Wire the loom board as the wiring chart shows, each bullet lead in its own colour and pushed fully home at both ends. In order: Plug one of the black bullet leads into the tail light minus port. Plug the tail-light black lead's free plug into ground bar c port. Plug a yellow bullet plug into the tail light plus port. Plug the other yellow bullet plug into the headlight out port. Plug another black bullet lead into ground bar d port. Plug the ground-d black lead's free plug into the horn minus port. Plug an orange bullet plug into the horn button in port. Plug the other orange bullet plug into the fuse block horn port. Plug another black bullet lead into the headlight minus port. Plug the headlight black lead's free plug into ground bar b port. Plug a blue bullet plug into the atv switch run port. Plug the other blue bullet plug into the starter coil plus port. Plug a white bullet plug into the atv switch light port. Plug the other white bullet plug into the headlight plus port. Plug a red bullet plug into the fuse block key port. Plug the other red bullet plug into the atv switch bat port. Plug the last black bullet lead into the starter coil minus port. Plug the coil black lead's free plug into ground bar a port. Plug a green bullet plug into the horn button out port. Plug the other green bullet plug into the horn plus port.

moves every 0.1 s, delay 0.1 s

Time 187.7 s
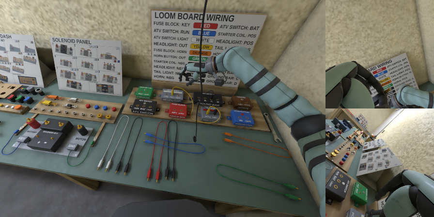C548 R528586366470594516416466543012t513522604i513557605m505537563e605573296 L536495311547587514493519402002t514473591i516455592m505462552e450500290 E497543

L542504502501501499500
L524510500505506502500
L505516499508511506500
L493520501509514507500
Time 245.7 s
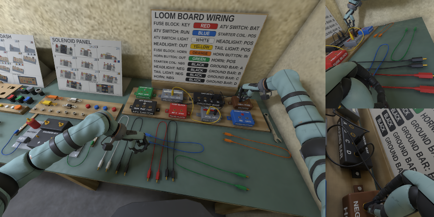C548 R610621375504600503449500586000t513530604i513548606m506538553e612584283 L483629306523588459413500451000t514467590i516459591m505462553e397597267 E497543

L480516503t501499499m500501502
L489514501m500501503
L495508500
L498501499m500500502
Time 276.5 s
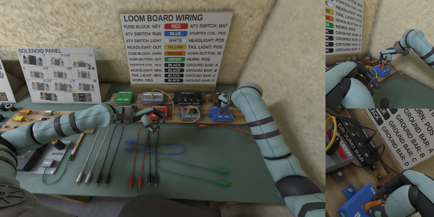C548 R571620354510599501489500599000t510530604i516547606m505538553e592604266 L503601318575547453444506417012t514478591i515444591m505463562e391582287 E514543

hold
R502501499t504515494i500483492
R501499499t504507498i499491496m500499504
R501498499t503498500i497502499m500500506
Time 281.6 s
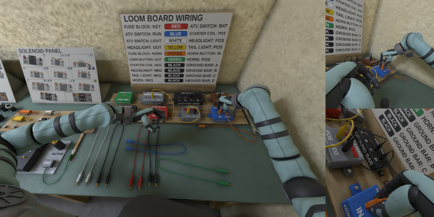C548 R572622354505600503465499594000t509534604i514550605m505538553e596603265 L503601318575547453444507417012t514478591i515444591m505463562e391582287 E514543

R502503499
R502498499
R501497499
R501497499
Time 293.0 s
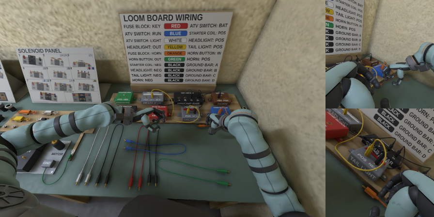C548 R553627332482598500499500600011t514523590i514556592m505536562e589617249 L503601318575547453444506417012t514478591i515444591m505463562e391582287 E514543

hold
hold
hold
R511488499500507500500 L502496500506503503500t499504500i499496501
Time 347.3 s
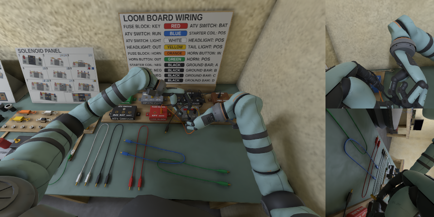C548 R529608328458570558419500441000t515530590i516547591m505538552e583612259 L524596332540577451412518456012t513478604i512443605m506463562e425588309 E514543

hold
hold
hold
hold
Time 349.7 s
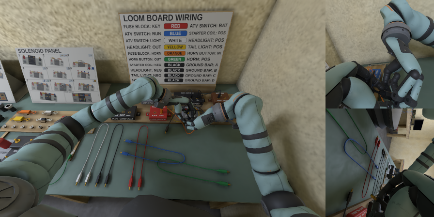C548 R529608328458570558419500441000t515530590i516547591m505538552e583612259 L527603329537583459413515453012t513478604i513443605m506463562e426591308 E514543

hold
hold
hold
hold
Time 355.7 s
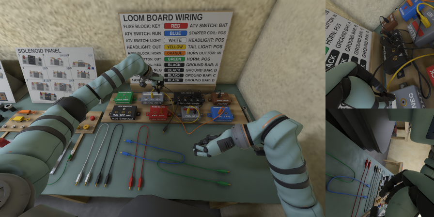C548 R532601301458570558419500441012t514522590i514557591m505536562e595616245 L496614385496600509410500456001t512470605i514452605m506462553e430577316 E514543

hold
hold
hold
R500499499
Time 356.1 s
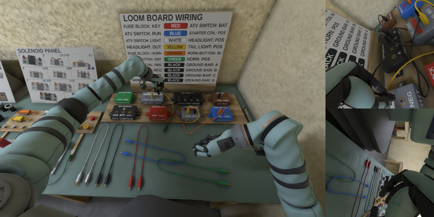C548 R532601301458570558419500441012t514522590i514557591m505536562e595616245 L496615385496599510410501456001t512470605i514452605m506462553e430578316 E514543

hold
hold
hold
hold
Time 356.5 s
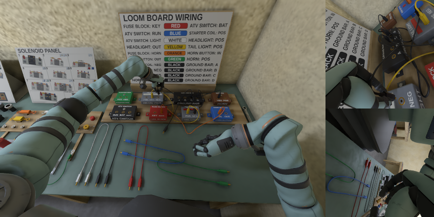C548 R532601301458570558419500441012t514522590i514557591m505536562e595616245 L496615385496599510410501456001t512470605i514452605m506462553e430578316 E514543

hold
hold
hold
L498502497
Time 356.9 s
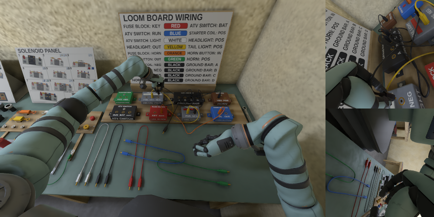C548 R532601301458570558419500441012t514522590i514557591m505536562e595616245 L496615385496599510410501456001t512470605i514452605m506462553e430578316 E514543

L496506495
L497506496
L499504498
L500503499
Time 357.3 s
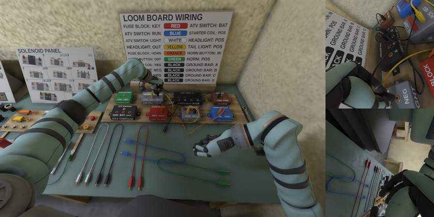C548 R532601301458570558419500441012t514522590i514557591m505536562e595616245 L495617384496599510410501456001t512470605i514452605m506462553e429579315 E514543

L501503499
L500503498
L499503498
L499503499
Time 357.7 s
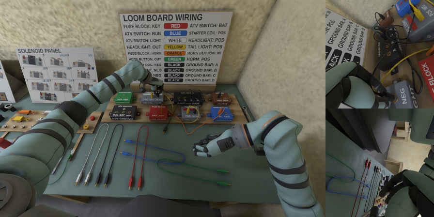C548 R532601301458570558419500441012t514522590i514557591m505536562e595616245 L495619384496599510410501456001t512470605i514452605m506462553e429580315 E514543

hold
hold
L501502502t503484494i502513495
L502502503t503481493i502516494
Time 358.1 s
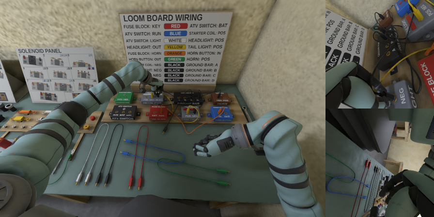C548 R532601301458570558419500441012t514522590i514557591m505536562e595616245 L495619384496599510410501456001t511470605i514452605m506462553e429580315 E514543

L501503502i502516493
L500504500
hold
hold
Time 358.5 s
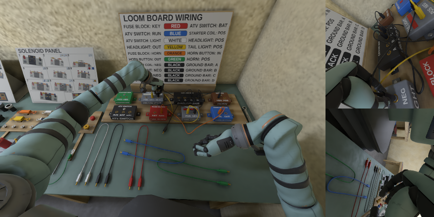C548 R532601301458570558419500441012t514522590i514557591m505536562e595616245 L496620385496599510410501456000t511469604i513452605m506462553e431580315 E514543

hold
L500505500t505478491i504519491
L500507499t506470485i506527485
L499510499t506469484i506528484
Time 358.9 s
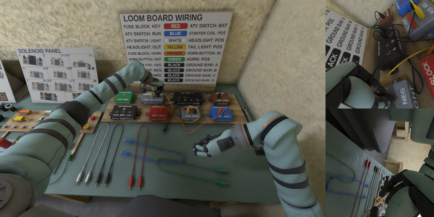C548 R532601302458570558419500441012t514522590i514557591m505536562e595616245 L496620385496599510410501456000t510469604i513452605m506462552e431581316 E514543

L499513499
hold
hold
L499502500
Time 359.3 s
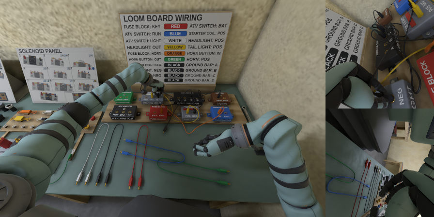C548 R532601302458570558419500441012t514522590i514557591m505536562e595616246 L496622385496599510410501456000t507469604i514453604m506462552e431582316 E514543

L499497500
L499496500
L499496500
L499496499
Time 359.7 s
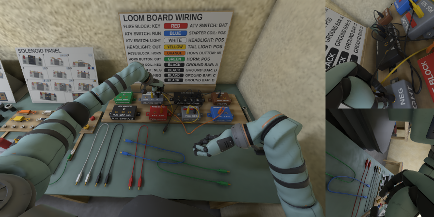C548 R532601301458570558419500441012t514522590i514557591m505536562e595616245 L496621384496599510410501456000t508469604i514453604m506462552e431581315 E514543

hold
hold
hold
R496499502497502500500
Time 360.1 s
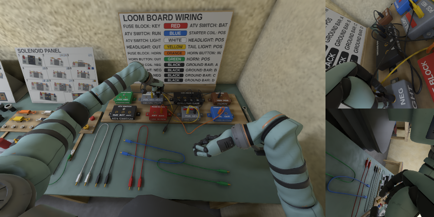C548 R532601301458570558419500441012t514522590i514557591m505536562e595616245 L496621384496599510410501456000t508469604i514453604m506462552e430581315 E514543

R488499509490506500500
R477500518482512498500e497485530
R467502526476519496500e497476542
R460503532472526494500e494467550
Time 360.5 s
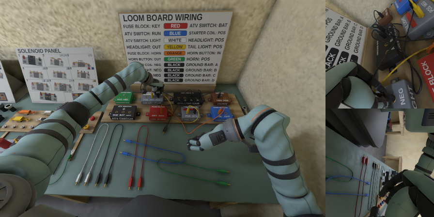C548 R527602305464579550414493449012t514522590i514557591m505536562e594612252 L496621384496599510410501456000t508469604i514453604m506462552e430581315 E514543

R458505536472532493500e491459553
R461507539477537492500e488453550
R468507541484539492500e487452544
R477504540491536494500e486454535 L500496499
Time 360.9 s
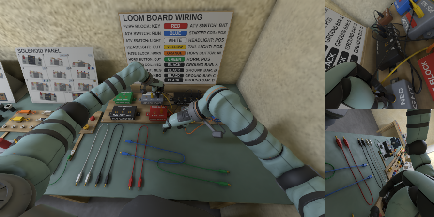C548 R511605320491597524400492497012t514522590i514557591m505536562e590595274 L496621384496599510410501456000t508469604i514453604m506462552e430581314 E514543

R486501535496530497500e488461525
R493499526500522499500e492472516
R498498513501512500500e496486508
R500497503501504500500
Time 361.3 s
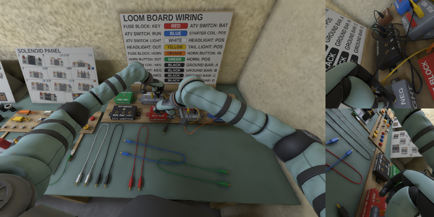C548 R504607336507599515409500541012t514522590i514557591m505536562e586578286 L496621384496599510410501456000t508469604i514453604m506462552e431581314 E514543

hold
hold
R500519499t500501500i500499500
R500538499t500503499i500497499 Lt508475488i504522489m500500501
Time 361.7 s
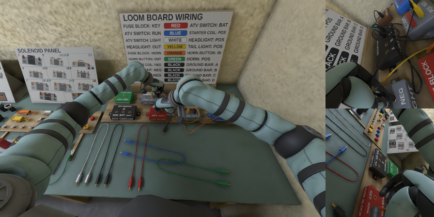C548 R504607337508599515411500545012t514522590i514557591m505536562e585576287 L496621384496599510410501456000t508469604i514453604m506462552e430581314 E514543

R501542498t500501500i500499500 Lt506491496i501507497m500500503
R501535498t501505499i501496499m500500499 Lt505506500i499493500m500503507
R500520498t500499501i500501501m499500500 Lt504509501i498491501m500501506
R500506498 L500496499t503509501i498490501m499501505
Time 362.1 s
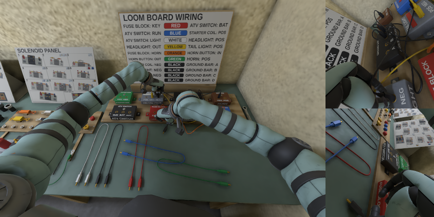C548 R504624337508599515410500544009t514524590i515555591m505536562e584586282 L496621384496599510410501456001t510471604i514451605m506462555e430581314 E514543

Rm500500501 L500493498m499500504
Rt500499500 L501487498t501502500m499500505
L501481499m500500503
L500477499t500499500
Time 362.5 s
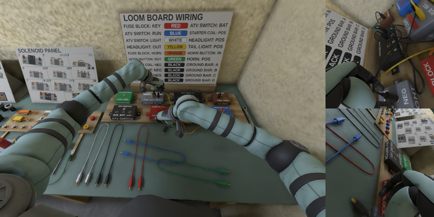C548 R504626337508599515410500545010t514523591i515556592m505536563e584587282 L496618384496599510410501456013t513479605i512442606m505464561e430580315 E514543

R501498499 L500475498
L501475498i500501500
L501483498
Li501502500
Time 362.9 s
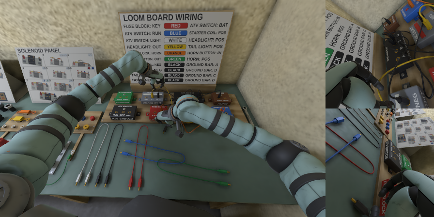C548 R504626337508599515410500545010t514523591i515556592m505536563e584587282 L496608384496599510410501456013t513478605i512442606m505464563e429575316 E514543

hold
Li500501500
hold
hold
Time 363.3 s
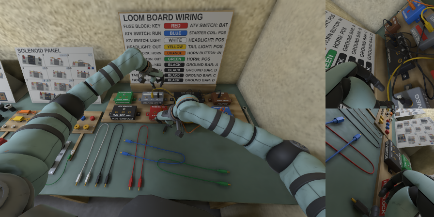C548 R504626337508599515410500545010t514523591i515556592m505536563e584587282 L496607384496599510410501456012t513478605i513443606m505464563e429574317 E514543

R500509497500499500500
R500519496500498500500
R500519496
R500516497
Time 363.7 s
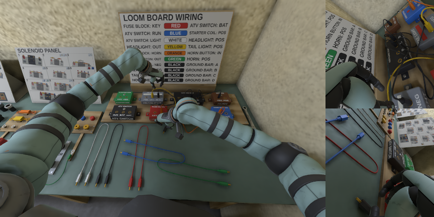C548 R504630336508599515410500543010t514523591i515556592m505536563e584589281 L496607384496599510410501456012t513478605i513443606m505464563e429574317 E514543

R500512497
R500509498
R501507498
R501504498
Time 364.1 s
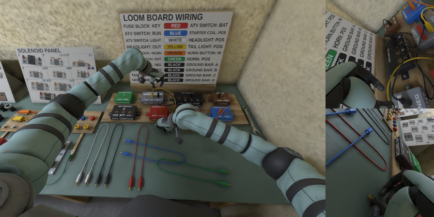C548 R504636336508599515410500543010t514523591i515556592m505536563e583592279 L496607384496599510410501456012t513478605i513443606m505464563e429574317 E514543

R500501499
R500500499
L500498499
hold
Rt500503500i500498500
Rt500505500i500495501
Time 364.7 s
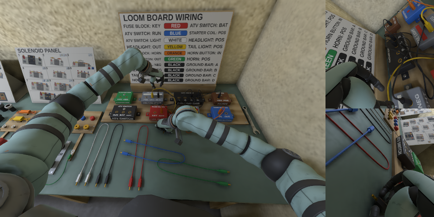C548 R504638336507599515410500543010t514523591i515556591m505536563e582593279 L496607384496599510410501456012t513478605i513443606m505464563e429574317 E514543

R502500498
Ri500496501
R502500499i500495500
Ri501495500
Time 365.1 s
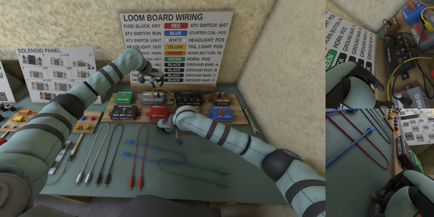C548 R504638336507599515410500543003t515528591i515551592m505536563e583593279 L496607384496599510410501456012t513478605i513443606m505464563e429574317 E514543

Rt500497500i500499500
Rt500501498i500498499m500500499
Rt501505497i501496498m500500497
Rt501507496i501494497
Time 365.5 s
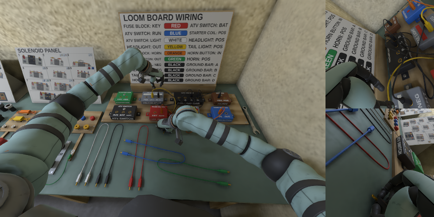C548 R504638336507599515410500543003t514527590i515549591m505536562e583593279 L496607384496599510410501456012t513478605i513443606m505464563e429574317 E514543

Rm500500497
Rt501507497i501493497m500500497
R501498499t501507498
Rm500500497
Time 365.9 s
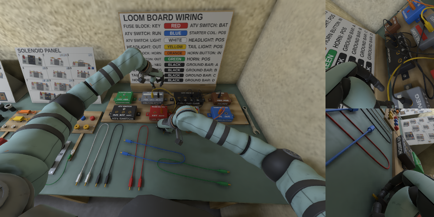C548 R504638336508599515410500543001t515529589i516548590m505537558e583593279 L496607384496599510410501456012t513478605i513443606m505464563e429574317 E514543

Rt501504499i501496499
Rt500502500i500498500m500500497
Rt500502499
hold
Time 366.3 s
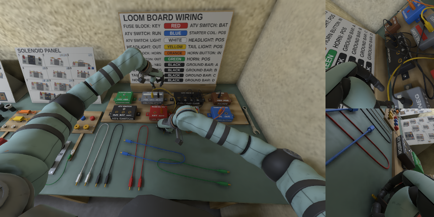C548 R504638336508599515410500543002t515528590i515548591m505537555e583593279 L496607384496599510410501456012t513478605i513443606m505464563e429574317 E514543

Rm500501499
hold
hold
R500496498
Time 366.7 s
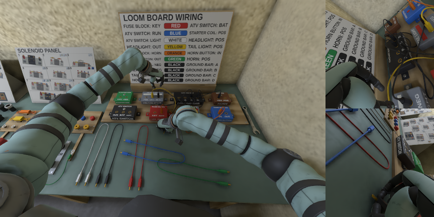C548 R504638336508599515410500543002t515528590i515548591m505537554e583593279 L496607384496599510410501456012t513478605i513443606m505464563e429574317 E514543

R500493498
R501490499t501504499i501496499
R501489499
R500492499
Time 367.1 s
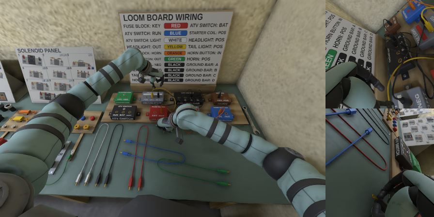C548 R504635336508599515410500543002t515528590i515548592m505538554e583592279 L496607384496599510410501456012t513478605i513443606m505464563e429574317 E514543

R500496499
hold
hold
R500488498504495498500t501507497i501494496
R499477497508490497500t501509496i501491495 L501497498
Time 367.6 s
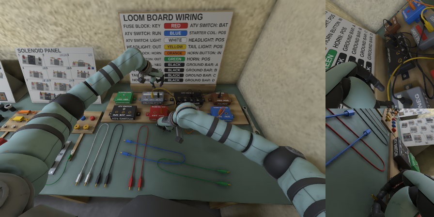C548 R504634336508599515410500543002t515528590i516548592m505538554e583591280 L496607384496599510410501456012t513478605i513443606m505464563e429574317 E514543

R498474497510487496500m500500499 L499490495496503495500
R497476498511486495500t501510496 L497483491491507490500
R496477498511486495500 L496481484490509488500
R496478498511486495500 L495482478490509488500
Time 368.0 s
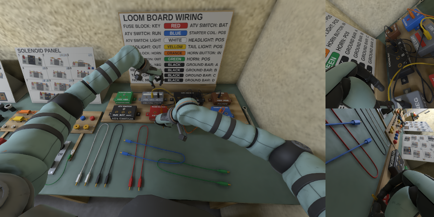C548 R503624336509595531403501526001t515529590i515547592m506538553e585586282 L495603383504600503408505460012t513478605i513443606m505464563e428573317 E514543

R496479497510486495500 L493484472490509488500
R495480497510486495500 L493485467490509488500
R495483498511486495500 L493487463489509489500
R495485498511486495500 L494489461489509489500
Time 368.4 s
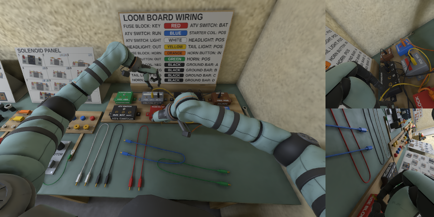C548 R501615336508588547400506505001t515529590i515547592m506538553e586581285 L493597371521597487406517471012t513478605i513443606m505464563e421575313 E514543

R496486498511486495500 L494492461489509488500
R496488498511486495500 L495494462489509488500
R497491498511486496500 L497497464489509488500
R498494498511486496500 L499501466489509488500
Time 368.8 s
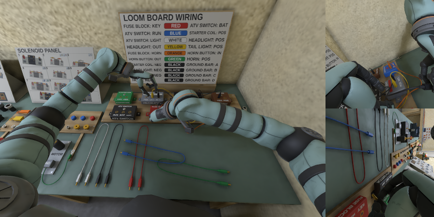C548 R499610336502578563402515485001t515529590i515547592m506538553e587577286 L491593354534589469406529480012t513478605i513443606m505464563e413580308 E514543

R500497498511486495500 L502506470490508490500
R500499498510487495500 L504509474492506492500
R500499498506492497500 L504506484
R501499499502497499500 L502501494499501499500
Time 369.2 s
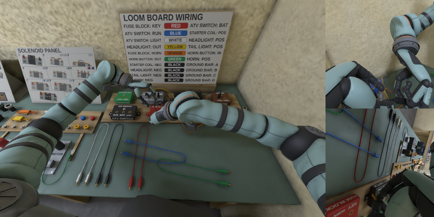C548 R497608336493567574409525469001t515529590i515547592m506538553e588576286 L491595341543577453410541486012t513478605i513443606m505464563e411587302 E514543

R501499499
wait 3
L501498498
R502499498t501509496i502491494
hold
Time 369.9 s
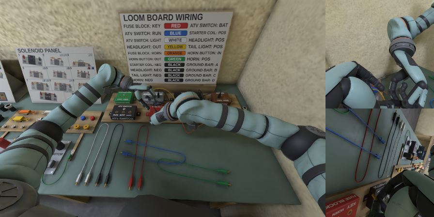C548 R497608336492566575410527467001t515529590i515547592m506538553e588576286 L492596340543576452410542486012t513478605i513443606m505464563e411588302 E514543

hold
R500498499
hold
L502501498497498501500
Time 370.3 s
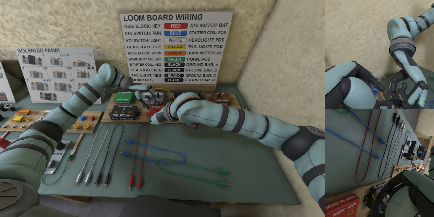C548 R498608336492566575410527467001t515529590i516547591m506538553e589576286 L492596340543576452410542486012t513478605i513443606m505464563e411588302 E514543

L504505498493493503500
L506509497492492504500
L508513495494495503500
L508513493497497501500
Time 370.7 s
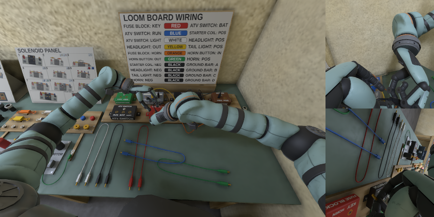C548 R498608336492566575410527467001t515529590i516547591m506538553e589576286 L493598339544574449410537476012t513478605i513443606m505464563e410589301 E514543

L507509493
L505505494
hold
Rt501511495i502489494 L501500498
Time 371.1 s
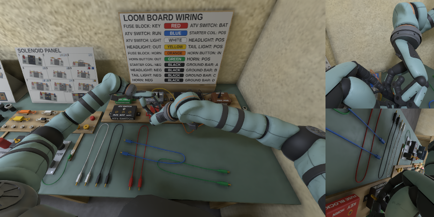C548 R498608336492566575410527467001t515529590i516547591m506538553e589576286 L496603337545573448411536473012t513478605i513443606m505464562e410592299 E514543

Rt502513494i503488492
Rt502515493i503486491
Rt502516491i503485489
Rt502518490i504483488
